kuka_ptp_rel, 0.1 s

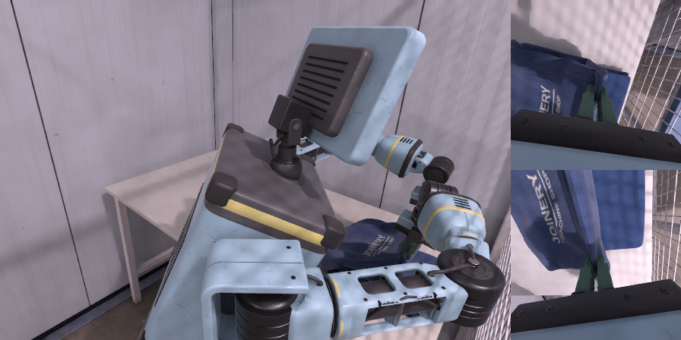R joints 113 -4 -87 71 97 -85 25, 473 121 986, -9 16 -98, 75 -63 -18, 7. L joints 128 36 -112 79 94 -80 90, 610 283 984, 12 14 -98, 75 -66 0, 8. Torso joints 437. Base. Camera 26 -603 1560, 1 91 -41, 100 0 2

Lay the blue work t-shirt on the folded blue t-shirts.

R: PTP_REL {A1 -0.59, A2 0.23, A3 -0.51, A4 -0.56, A5 -0.56, A6 0.22, A7 -0.86}
L: PTP_REL {A1 -0.76, A2 -1.29, A3 -0.49, A4 -1.43, A5 -0.08, A6 0.96, A7 0.04}
L: GRIP(6.2)
